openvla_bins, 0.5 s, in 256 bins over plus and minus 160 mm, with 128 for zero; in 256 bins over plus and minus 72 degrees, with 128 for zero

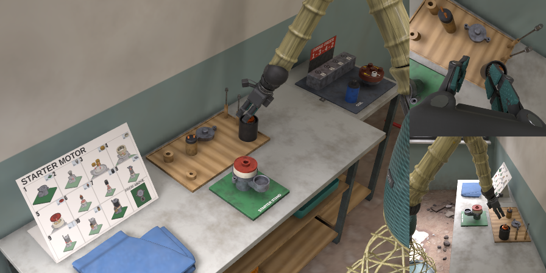R 161 -93 2011, -38 55 74, 53 -52 66, 46. Camera 1358, 0 -78 -62

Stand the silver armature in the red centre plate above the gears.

133 95 174 128 135 133 104
